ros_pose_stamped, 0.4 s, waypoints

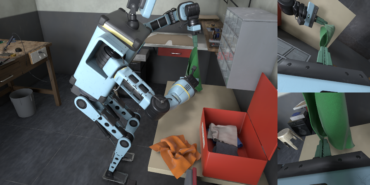R 476 105 85, -5 92 -40, 100 5 -1, 2. L 498 157 312, 23 -8 -97, -30 94 -15, 1. Base. Camera 430 -1146 672, -19 85 -49, 97 22 0
right_pose: {position: {x: 0.4764, y: 0.1050, z: 0.0851}, orientation: {x: -0.580, y: -0.603, z: -0.374, w: 0.400}}
right_gripper: {position: 0.0019}
left_pose: {position: {x: 0.4977, y: 0.1567, z: 0.3122}, orientation: {x: -0.161, y: 0.979, z: -0.059, w: 0.107}}
left_gripper: {position: 0.0007}
base: {forward: 0.0000, left: 0.0000, turn_left: 0.000}

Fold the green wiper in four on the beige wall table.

right_pose: {position: {x: 0.4665, y: 0.0508, z: 0.1041}, orientation: {x: -0.609, y: -0.627, z: -0.333, w: 0.355}}
right_gripper: {position: 0.0003}
left_pose: {position: {x: 0.4847, y: 0.1567, z: 0.3058}, orientation: {x: -0.254, y: 0.957, z: -0.127, w: 0.068}}
left_gripper: {position: 0.0019}
base: {forward: -0.0002, left: 0.0000, turn_left: 0.000}
